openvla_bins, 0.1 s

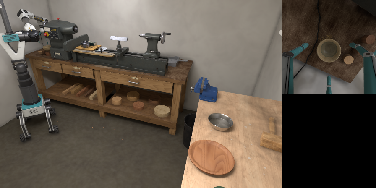R -1356 -740 2738, -1 86 51, -39 47 -79, 165, tips 0 -89 200, 77 44 200, -77 44 200. Base. Camera 903, 1 -86 -51

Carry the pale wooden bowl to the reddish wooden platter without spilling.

128 136 133 128 128 128 219 128 127 128 128 128 128 128 128 128 128 128 128
